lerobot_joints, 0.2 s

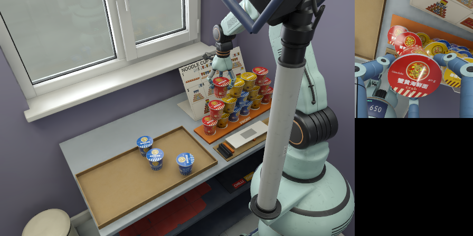R joints 10 26 101 1 49 89, 494 -84 285, 1 0 -100, -16 -99 0, 69, tips 0 -41 146, 37 22 146, -38 21 146. Torso joints 322. Base. Camera -333 659 1014, 65 -39 -65, -55 -84 -4
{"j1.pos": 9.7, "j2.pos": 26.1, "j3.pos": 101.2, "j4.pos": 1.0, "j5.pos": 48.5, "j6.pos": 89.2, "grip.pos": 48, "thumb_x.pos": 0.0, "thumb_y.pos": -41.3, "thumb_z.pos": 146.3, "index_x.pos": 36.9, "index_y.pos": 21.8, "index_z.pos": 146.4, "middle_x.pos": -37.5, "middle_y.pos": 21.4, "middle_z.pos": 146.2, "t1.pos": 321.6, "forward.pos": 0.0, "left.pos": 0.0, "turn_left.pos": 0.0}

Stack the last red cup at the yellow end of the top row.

{"j1.pos": 11.8, "j2.pos": 27.8, "j3.pos": 100.6, "j4.pos": 0.6, "j5.pos": 47.2, "j6.pos": 88.3, "grip.pos": 38, "thumb_x.pos": 0.0, "thumb_y.pos": -31.8, "thumb_z.pos": 144.7, "index_x.pos": 23.9, "index_y.pos": 14.3, "index_z.pos": 143.7, "middle_x.pos": -24.6, "middle_y.pos": 14.5, "middle_z.pos": 143.5, "t1.pos": 321.6, "forward.pos": 0.0, "left.pos": 0.0, "turn_left.pos": 0.0}
